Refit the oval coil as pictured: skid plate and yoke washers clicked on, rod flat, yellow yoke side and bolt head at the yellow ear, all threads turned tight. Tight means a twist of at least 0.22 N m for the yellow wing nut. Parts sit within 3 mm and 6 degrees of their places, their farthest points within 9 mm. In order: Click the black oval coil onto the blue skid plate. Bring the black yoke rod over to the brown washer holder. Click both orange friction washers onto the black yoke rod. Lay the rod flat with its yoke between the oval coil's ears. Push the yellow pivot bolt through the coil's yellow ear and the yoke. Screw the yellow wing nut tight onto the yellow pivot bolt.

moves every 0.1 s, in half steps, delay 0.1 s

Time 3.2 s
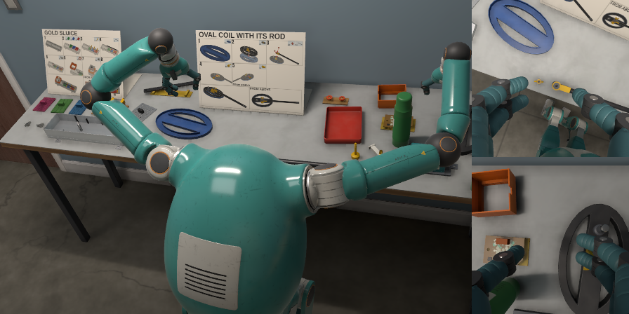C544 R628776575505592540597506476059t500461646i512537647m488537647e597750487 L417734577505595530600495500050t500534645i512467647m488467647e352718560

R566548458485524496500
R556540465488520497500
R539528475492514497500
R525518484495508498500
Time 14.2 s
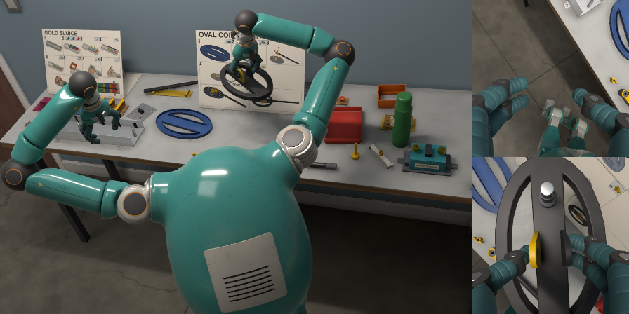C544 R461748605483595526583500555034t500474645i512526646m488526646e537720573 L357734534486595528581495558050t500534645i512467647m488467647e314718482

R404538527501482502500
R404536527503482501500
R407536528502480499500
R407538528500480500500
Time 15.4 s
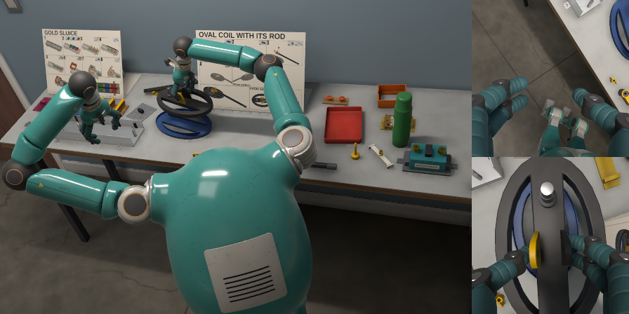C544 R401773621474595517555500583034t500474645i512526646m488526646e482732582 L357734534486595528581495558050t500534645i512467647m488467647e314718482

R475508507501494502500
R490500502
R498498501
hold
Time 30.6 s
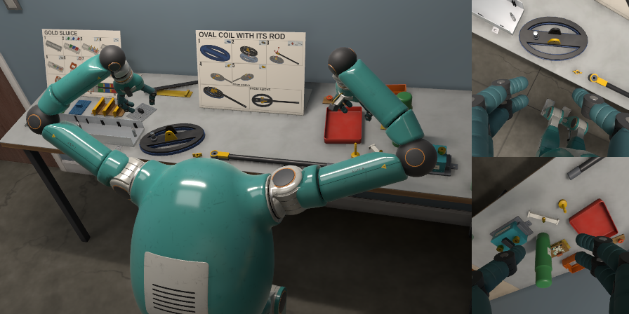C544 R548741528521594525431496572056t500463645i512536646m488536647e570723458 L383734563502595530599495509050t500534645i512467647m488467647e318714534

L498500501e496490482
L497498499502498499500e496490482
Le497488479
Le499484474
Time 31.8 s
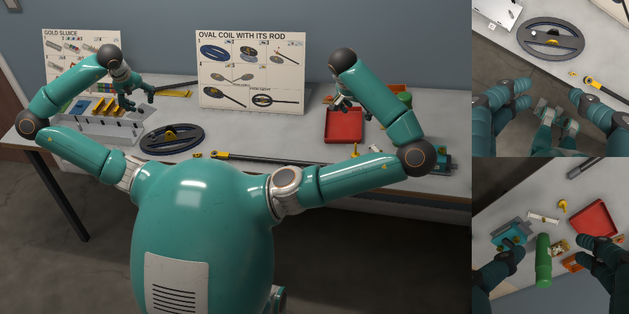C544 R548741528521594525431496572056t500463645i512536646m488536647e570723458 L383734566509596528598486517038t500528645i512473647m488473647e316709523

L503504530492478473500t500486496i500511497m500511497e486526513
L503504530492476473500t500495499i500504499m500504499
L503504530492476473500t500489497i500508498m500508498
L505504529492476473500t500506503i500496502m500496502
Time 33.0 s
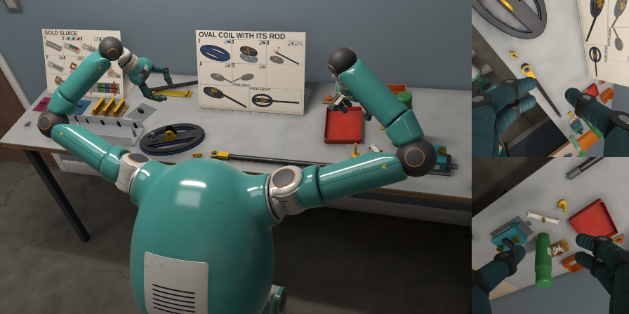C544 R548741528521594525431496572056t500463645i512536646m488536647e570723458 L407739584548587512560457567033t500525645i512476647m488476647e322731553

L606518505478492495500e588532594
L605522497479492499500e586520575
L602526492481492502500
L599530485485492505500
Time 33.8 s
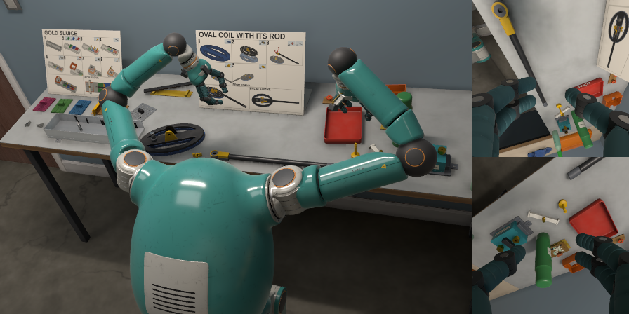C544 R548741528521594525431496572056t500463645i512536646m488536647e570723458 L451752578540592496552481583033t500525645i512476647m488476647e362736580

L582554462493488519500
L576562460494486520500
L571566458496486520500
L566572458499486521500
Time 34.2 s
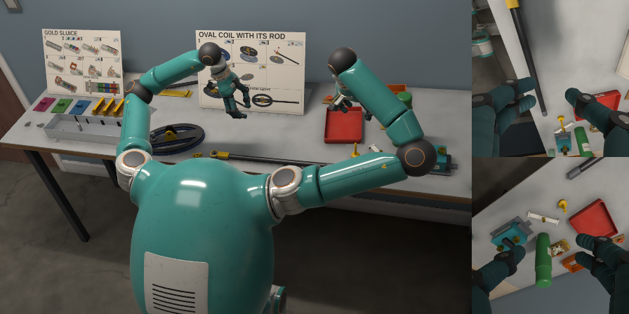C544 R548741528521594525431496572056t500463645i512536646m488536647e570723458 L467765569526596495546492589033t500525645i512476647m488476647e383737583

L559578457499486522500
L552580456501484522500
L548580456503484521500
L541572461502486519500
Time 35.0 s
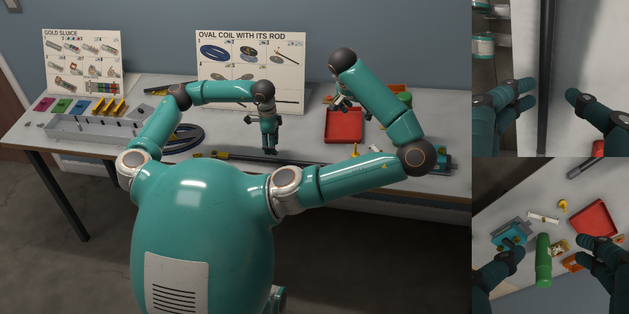C544 R548741528521594525431496572056t500463645i512536646m488536647e570723458 L484792554500600500529500596033t500525645i512476647m488476647e413744578

hold
L500500500
hold
hold
L500504500501500502500
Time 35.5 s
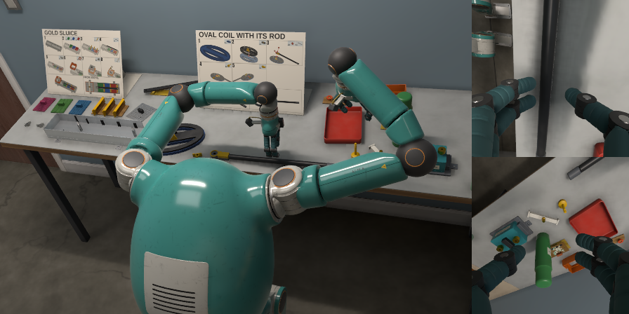C544 R548741528521594525431496572056t500463645i512536646m488536647e570723458 L485793554501600500529500596033t500525645i512476647m488476647e413744577

L501510497501502502500
L502520495
L501530493498504501500
L501536493
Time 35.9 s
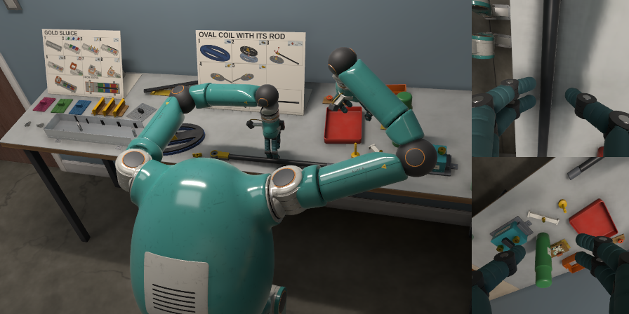C544 R548741528521594525431496572056t500463645i512536646m488536647e570723458 L485797553499600500531500595033t500525645i512476647m488476647e414747577

L500534496500502500500
L500530496
L499530498
L500526500
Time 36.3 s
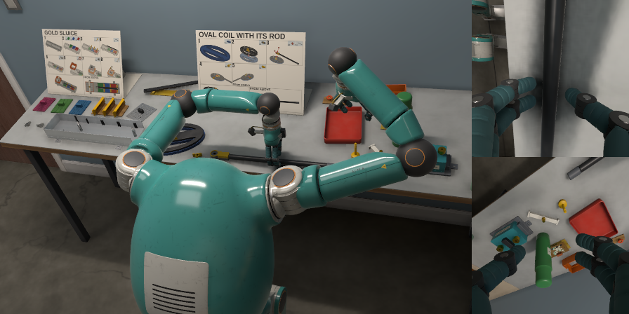C544 R548741528521594525431496572056t500463645i512536646m488536647e570723458 L485804552499600500532500595033t500525645i512476647m488476647e414751577

L500520500
L500512500
hold
hold
L500508500m500499500
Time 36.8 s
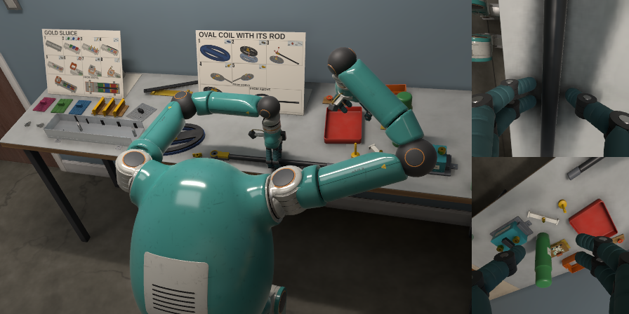C544 R548741528521594525431496572056t500463645i512536646m488536647e570723458 L485806552500600500532500595033t500526645i512476646m488476646e414752577

L502506499t500500501
L503504501
L502502499t500497500i500503500m500503500
L502502499t500495500i500505500m500504500
Lm500504500
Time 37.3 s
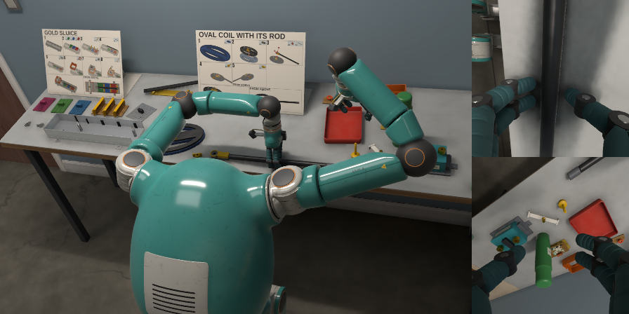C544 R548741528521594525431496572056t500463645i512536646m488536647e570723458 L485805552500600500532500595031t500524645i512477647m488477646e414751577

Lt500495500i500505500m500504500
Lt500496500i500505500m500504500
Lt500495500i500505500m500504500
Li500505500m500504500
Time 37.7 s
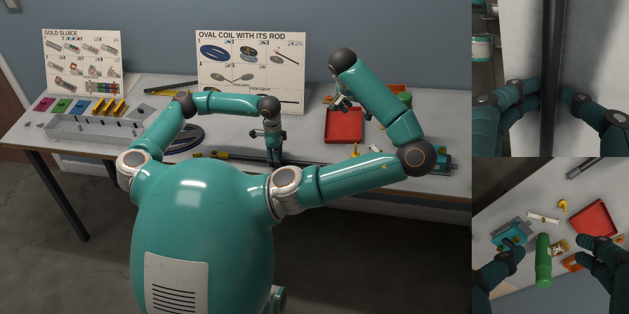C544 R548741528521594525431496572056t500463645i512536646m488536647e570723458 L485805552500600500532500595020t500519645i512483647m488482646e414751577

Lt500498500i500502500m500504500
Lt500501500i500500499m500505500
Lt500494498i500505498m500504499
Lt500482493i500514495m500512495
Lt500472486i500522491m500520491
Lt500470483i500523489m500522489
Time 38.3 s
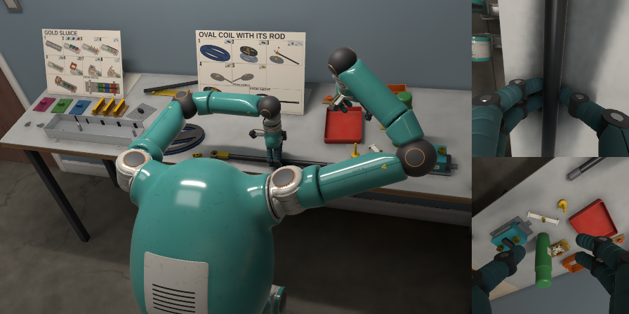C544 R548741528521594525431496572056t500463645i512536646m488536647e570723458 L485806552500600500532500595014t500517645i512485646m488485646e414751577

Lt500470483i500524489m500522489
Lt500471484
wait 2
Rt500498501i500502501m500502501
Rt500489503i500511503m500511503
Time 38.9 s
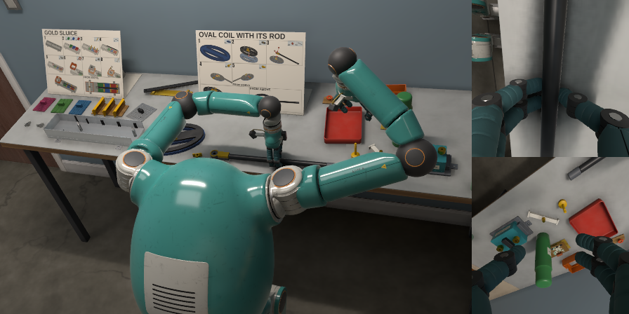C544 R548741528521594525431496572057t500463646i512536646m488536647e570723458 L485806552500600500532500595013t500515644i512486646m488486646e414751577

Rt500475503i500520503m500523503
Rt500470501i500530500m500532500
Rt500475498i500527498m500523498
Rt500485497i500518497m500516497
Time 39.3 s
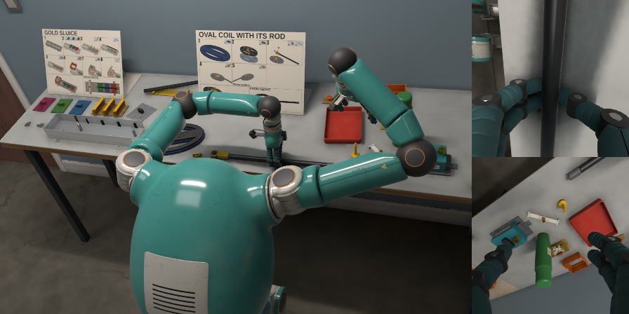C544 R548741528521594525431496572110t500435649i512561649m488563650e570723458 L485806552499600500532500595013t500515644i512486646m488486646e414751577

Rt500492497
hold
Rt500499499
R501502502t500508500i500492500m500492500 L500496500
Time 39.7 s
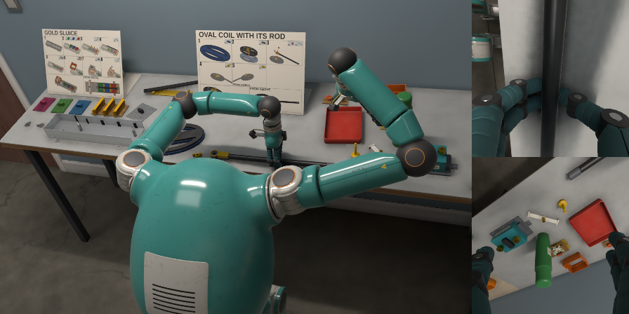C544 R548741528521594525431496572126t500425646i512573647m488574647e570723458 L485806552499600500532500595013t500515644i512486646m488486646e414751577

R501504506t500512500i500489500m500488500 L500486500
R500504509498500501500t500511500i500490499m500490499 L500472500500502500500
R498504510t500509499i500491499m500491499 L500458500500504500500
R500508513498498501500t500507499i500490499m500490499 L501454502500512500500
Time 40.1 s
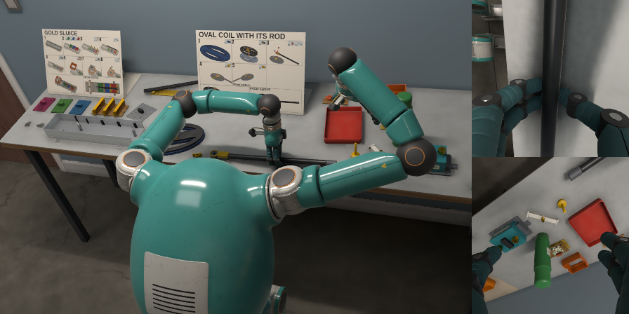C544 R548742529520595525431496572108t500437646i512562647m488562647e570723460 L485802552499600500533500594013t500515644i512485646m488486646e414749577

R499512521498498501500t500506500i500489500m500489500 L501462502500524500500
R499514527496498502500t500506500i500488500m500488500 L501476502502532499500
R500516529497496504500t500507500i500488497m500488497 L501486502502536499500
R499518531497496504500t500507500i500488493m500488493 L501492502500538500500
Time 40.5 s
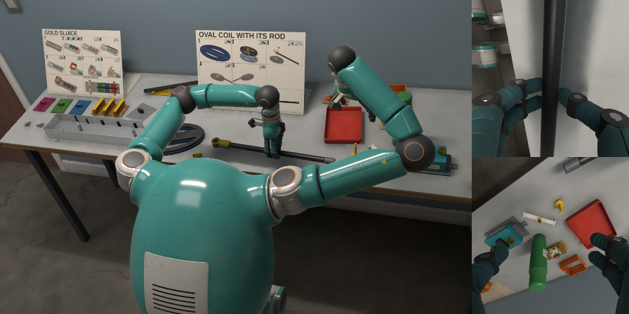C544 R547745534519595523430497571087t500445646i512549647m488549647e571723464 L485795552500600500550500587013t500515644i512485646m488486646e415745577

R498522538495496503500t500508500i500487486m500487487 L501492502501536502500
R499524545495496503500t500508498i500488487m500488487 L502492504503536501500
R499524545495496504500t500509494i500489491m500489491 L502494504502536499500
R499524545495496504500t500509491i500496497m500497496 L501494502500536500500
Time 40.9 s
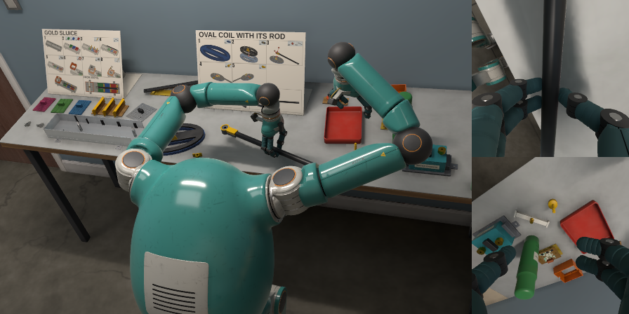C544 R547749543516597520427498569060t500454645i512532633m488532633e571725473 L486793553499600501572500570013t500515644i512485646m488486646e415745577

R499524545495496503500t500511488i500497499m500498499 L499492503500536500500
R497524546495496503500t500511489i500497499m500497499 L500492504502536499500
R498526547495496504500t500509493i500497500 L500494504502536499500
R500526547495496504500t500505499i500499500m500499500 L497494504500536500500
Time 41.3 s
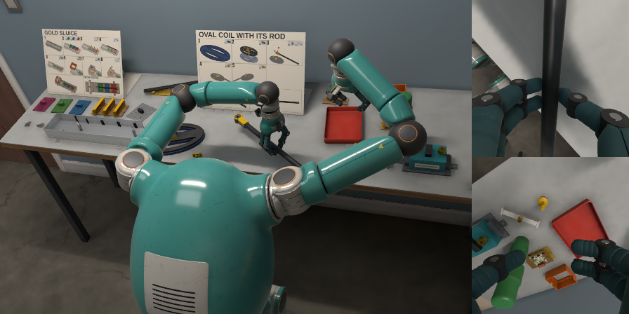C544 R546755553512598516425498567042t500468631i512527631m488528631e570728483 L486792554500600502588499547013t500515644i512485646m488486646e415744577

R500526547495496503500t500500504i500495499m500495499 L497494504500536500500
R498524547495496503500t500494502i500499500m500499500e490506540 L495494504502536499500
R497524546495496504500t500504498 L494494505503536501500
R499524545497496504500t500504497 L494494505503536501500
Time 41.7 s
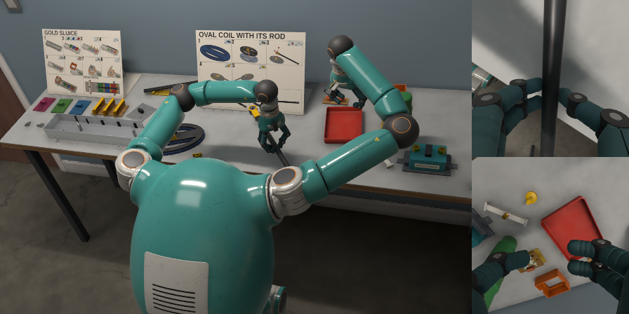C544 R546760563509599512423499564039t500468633i512524630m488525630e568730493 L485791555500600502598499522013t500515644i512485646m488486646e414744577

R500526547496496502500i500501500 L494494507502536499500
R498526547495496503500 L491494509500538500500
R498526547495496504500 L489494510500536500500
R499526545495496504500 L490496507502536499500
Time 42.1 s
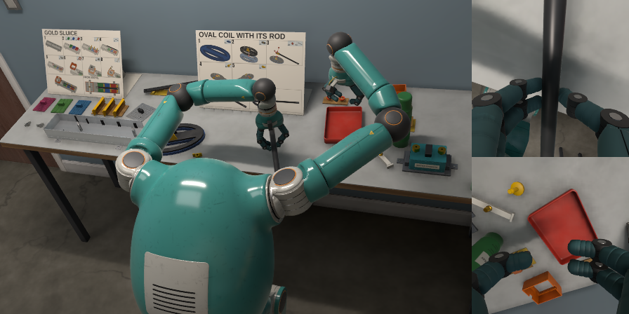C544 R545766573506599508422500562035t500473630i512525631m488525630e564733502 L483789556501600502600500493013t500515644i512485646m488486646e411743578

R499524545495496503500 L492496506502536499500
R499524545495496503500 L491496504500536500500
R498524543495496504500 L490496502500536500500
R499522540497496504500 L490496498502536499500
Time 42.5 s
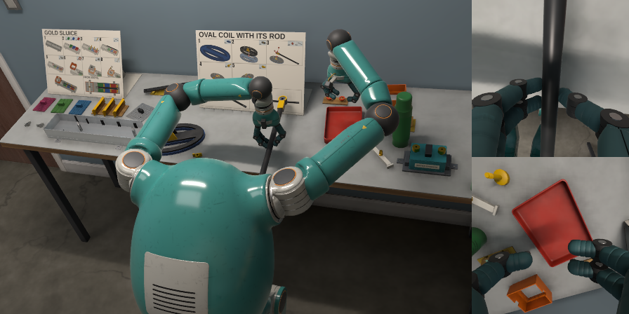C544 R545771583503600504420500560035t500473630i512525631m488525630e559736512 L481789557501600502594499467013t500515644i512485646m488486646e409744579

R498518534496496502500 L490496493502536499500
R498514529 L491498491503536501500e492492502
R499514527498498501500 L493500486501536502500
R499514522498498501500 L494498483500536500500
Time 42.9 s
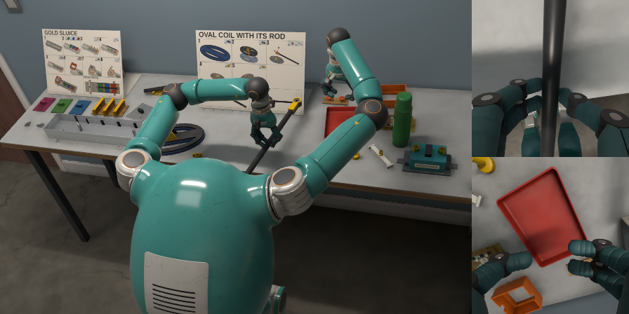C544 R544775590501600502418500558035t500473630i512525631m488525630e554736518 L479788556502600503582500442013t500515644i512485646m488486646e408743579

R499512516498498501500 L493500481500534500500
R499504512 L492498484502528499500
R500504509 L496500486500520500500
R501504506498500501500 L499500494500512500500
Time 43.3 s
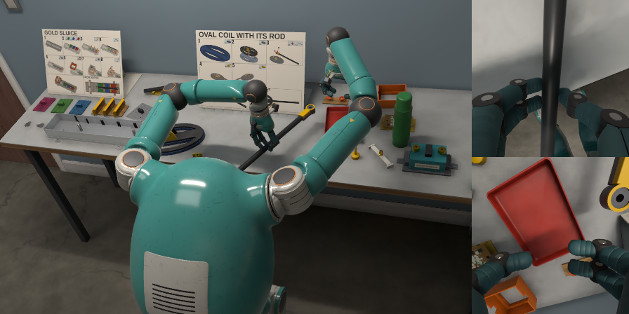C544 R544777593501600500418500557035t500473630i512525631m488525630e552737521 L478788552502600503566500425013t500515644i512485646m488486646e408743579

R500502504
hold
Lt500472485m500523489
hold
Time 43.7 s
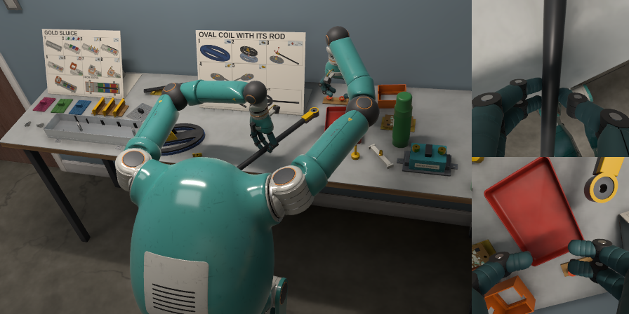C544 R544778594500600499418501557035t500473630i512525631m488525630e551737522 L478788552502600502563500422013t500515644i512485646m488486646e408743579

B504500500
B516499501
B532499501
B545498501
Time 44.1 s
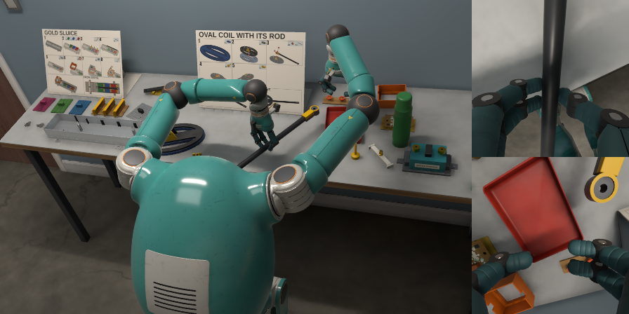C544 R546777600500600500418500557035t500473630i512525631m488525630e553737529 L480788557502600503563501423013t500515644i512485646m488486646e410743585

B551498501
B550498501
L498498496 B543499501
B529499500
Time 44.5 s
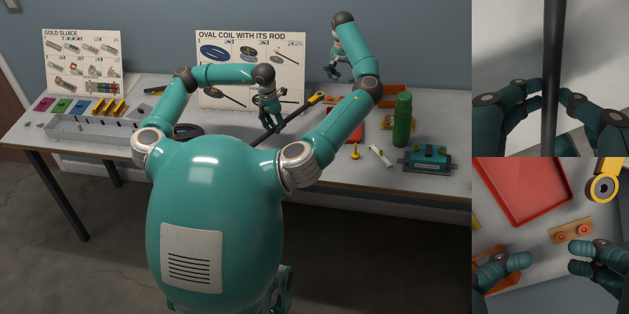C544 R553778621500600499417501556035t500473630i512525631m488525630e560737549 L487789578502600502564500423013t500515644i512485646m488486646e417743605

B513500500
hold
hold
hold
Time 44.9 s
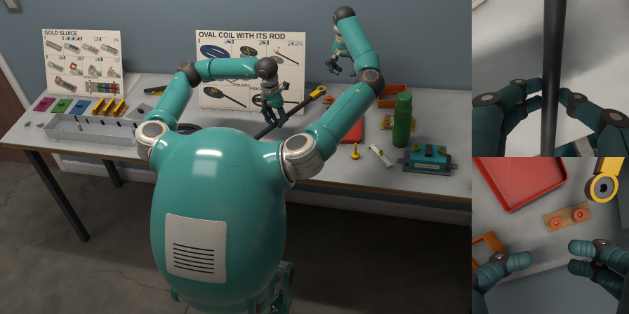C544 R554777624500600499417501556035t500473630i512525631m488525630e561737552 L488788581502600502564500423013t500515644i512485646m488486646e418743608

hold
hold
hold
hold
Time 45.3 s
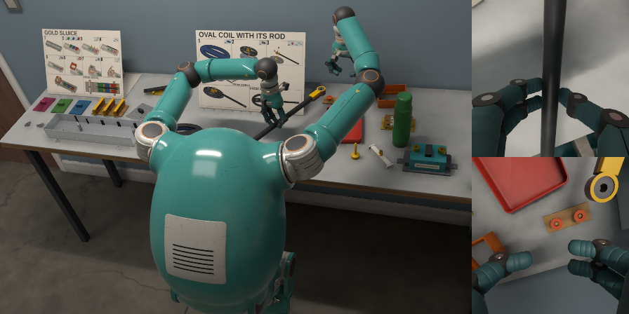C544 R554778624500600499417501556035t500473630i512525631m488525630e561737552 L488788581502600502564500423013t500515644i512485646m488486646e418743608

hold
R498510501500504500500t500502499i500499500m500499500
R496520502501508502500i500498500m500498500
R495538503502514504500i500499500m500499500
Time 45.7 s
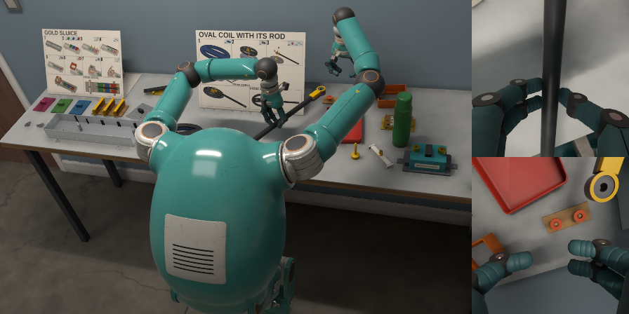C544 R554780624500600500419500559033t500474629i512525630m488525630e561739552 L488788581502600502564500423013t500515644i512485646m488486646e418743608

R492554502503520505500t500502499i500498499m500498499
R490562502503524507500t500500501i500500501m500500501
R490558502503522507500i500500501
R492544502503516505500m500501501
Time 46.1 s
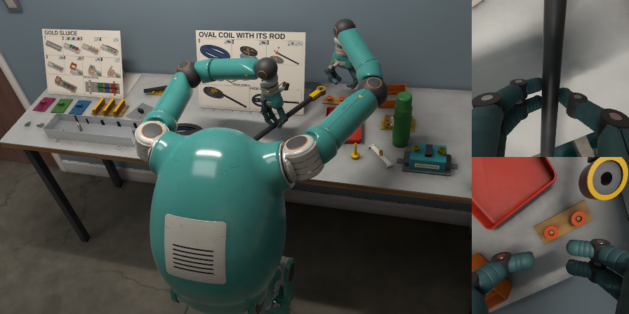C544 R552792625495600502430495571032t500475630i512524631m488524631e564746550 L488788581502600502564500423013t500515644i512485646m488486646e418743608

R496528502501510502500
R498514501500506500500
Ri500500499
hold
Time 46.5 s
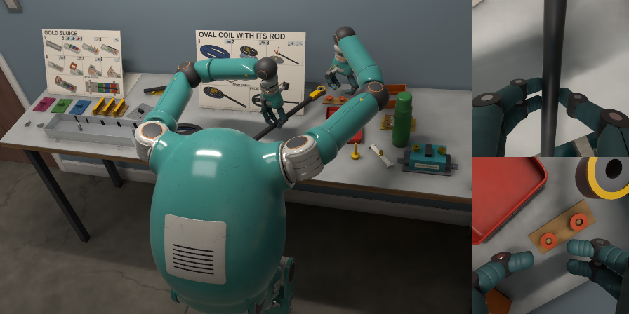C544 R551796625494600503433494574032t500475630i512524631m488524631e564748550 L488788581502600502564500423013t500515644i512485646m488486646e418743608

hold
R500506500
R500512500
R500522500501500502500
R500528500
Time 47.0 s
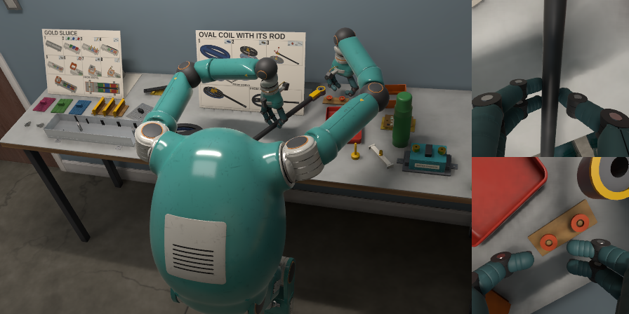C544 R551799625494600503434494574032t500475630i512524630m488524631e564749549 L488788581502600502564500423013t500515644i512485646m488486646e418743608

R502530499
R500526500
R499522498
R499514498
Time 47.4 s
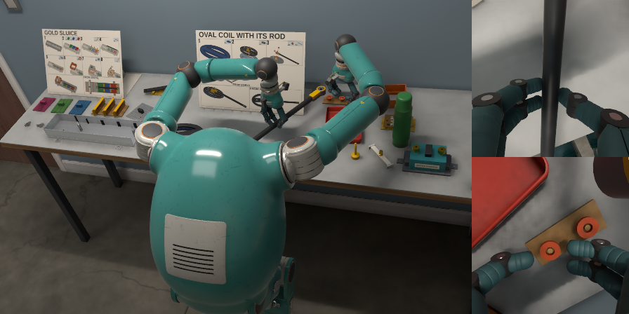C544 R551804625494600503433494574032t500475630i512524630m488524631e565752549 L488788581502600502564500423013t500515644i512485646m488486646e418743608

R500508500
hold
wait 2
Rt500505499i500495500m500494499
hold
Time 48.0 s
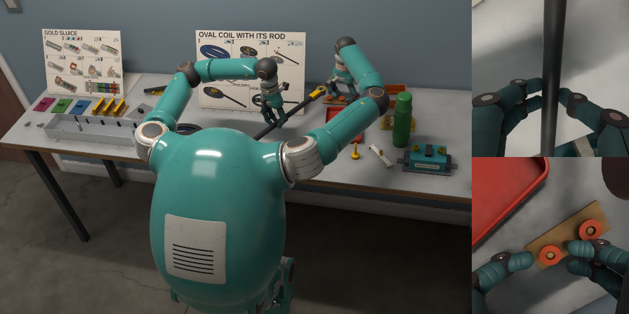C544 R551805625494600503434494574032t500475630i512524630m488524631e565752549 L488788581502600502564500423013t500515644i512485646m488486646e418743608

hold
Rt500503500i500495500m500495500
Ri500495500m500495500
Rt500502500i500495500
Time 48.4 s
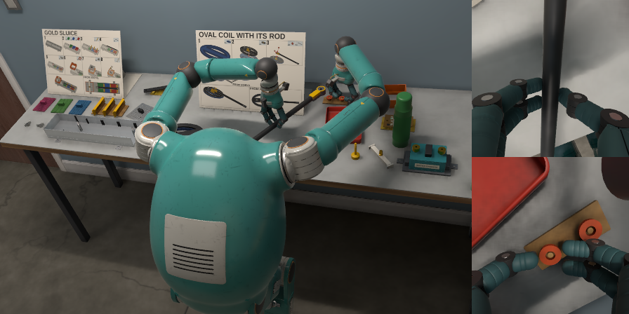C544 R551805625494600503434494574021t500480629i512518630m488518630e565752549 L488788581502600502564500423013t500515644i512485646m488486646e418743608

Rt500503500i500495500m500495500
Rt500504500i500495500m500495500
Rt500501500i500498500m500495500
Rt500501499i500499499m500499499
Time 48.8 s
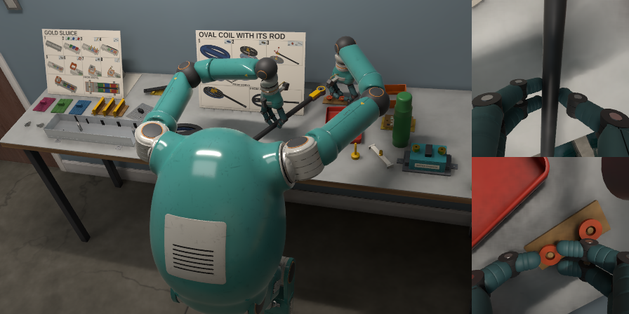C544 R551805625494600503434493574015t500482630i512514631m488513631e565752549 L488788581502600502564500423013t500515644i512485646m488486646e418743608

Rt500503498i500498498m500498498
Rt500502498m500499498
Ri500499499
Rt500501499
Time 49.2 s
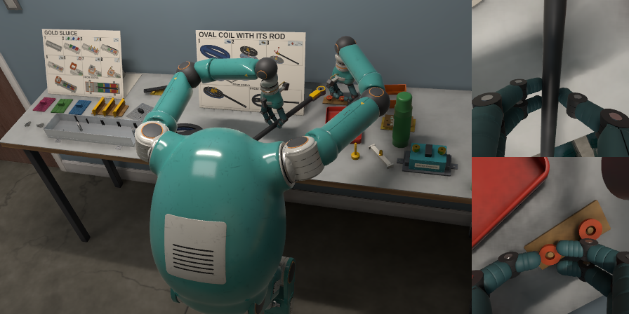C544 R551805625494600503434494574015t500482629i512514631m488514631e565752549 L488788581502600502564500423013t500515644i512485646m488486646e418743608

hold
hold
R500496500
R500490500
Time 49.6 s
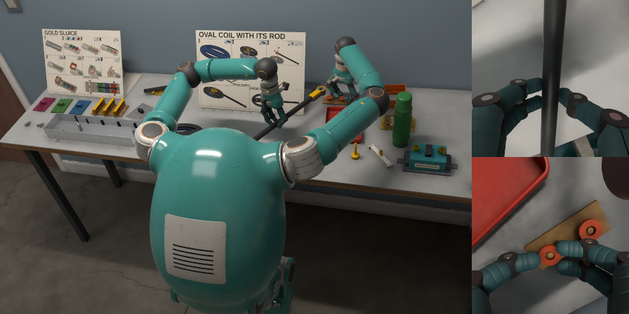C544 R551805625494600503434494574015t500481629i512514630m488514630e565752549 L488788581502600502564500423013t500515644i512485646m488486646e418743608

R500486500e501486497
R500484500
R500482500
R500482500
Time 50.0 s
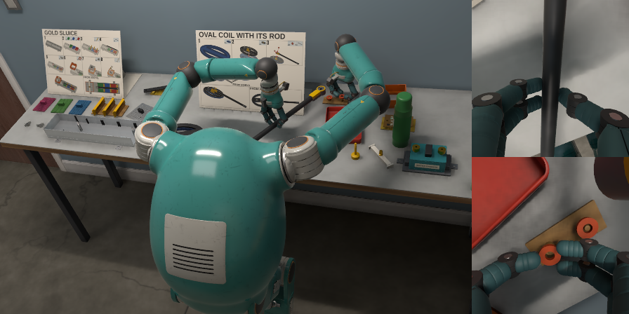C544 R551802625494600503434493574015t500482629i512514630m488513630e565750549 L488788581502600502564500423013t500515644i512485646m488486646e418743608

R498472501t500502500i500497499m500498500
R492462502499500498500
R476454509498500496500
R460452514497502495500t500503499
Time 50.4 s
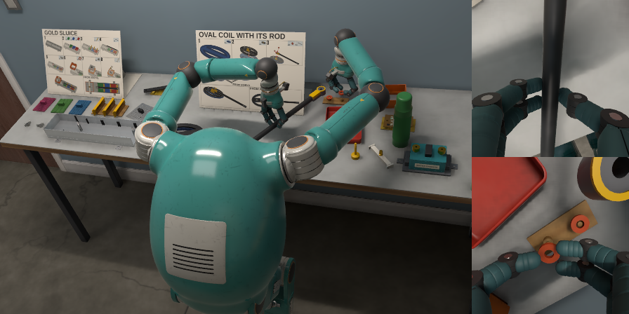C544 R550795625494600503434494574012t500483629i512512630m488512630e563746551 L488788581502600502564500423013t500515644i512485646m488486646e418743608

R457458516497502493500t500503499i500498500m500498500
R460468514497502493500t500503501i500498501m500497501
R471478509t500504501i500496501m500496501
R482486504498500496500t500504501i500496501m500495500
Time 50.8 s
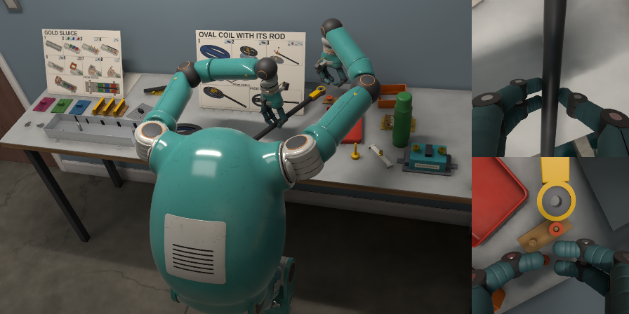C544 R541787628499600501434499575007t500486629i512510630m488510631e557743556 L488788581502600502564500423013t500515644i512485646m488486646e418743608

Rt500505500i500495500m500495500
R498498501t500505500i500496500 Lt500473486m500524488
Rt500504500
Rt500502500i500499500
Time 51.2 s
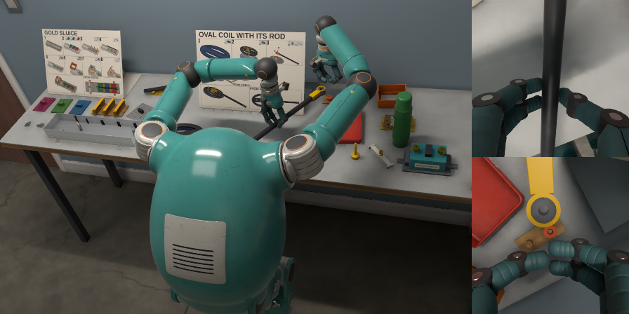C544 R539786628501600500434500575000t500491630i512505631m488505631e557742557 L488788581502600502564500423013t500515645i512486646m488486646e418743608

R500500500t500498500i500501500m500501500
Rt500492500i500508500m500508500
Rt500485500i500517500m500517500
Rt500483500i500519500m500518500
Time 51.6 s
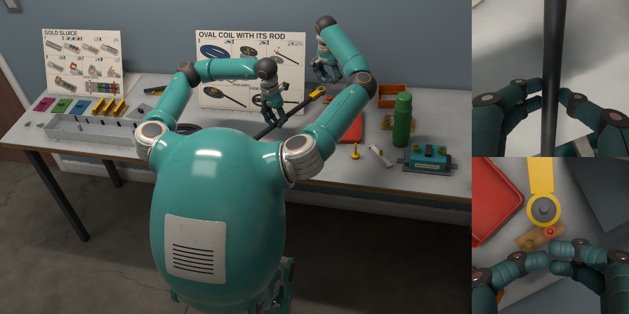C544 R539786628500600500434500575009t500485630i512511631m488511631e557742557 L488788581502600502564500423013t500515645i512486646m488486646e418743608

Ri500515500m500515500
Ri500508500
hold
hold
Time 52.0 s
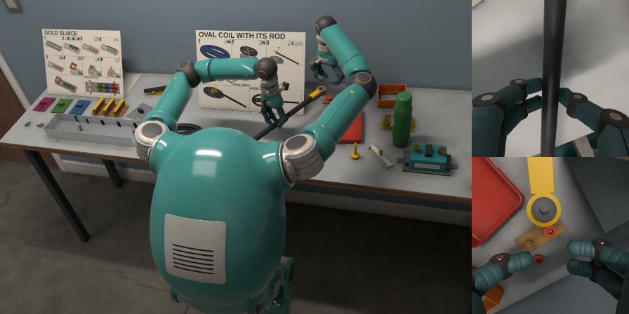C544 R539786628500600500434500575035t500473629i512526631m488526631e557742557 L488788581502600502564500423013t500515645i512486646m488486646e418743608

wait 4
R505504502500498500500t500501500i500499500m500499500
R512510503500494500500
R523518507500488500500
R536526510500484500500
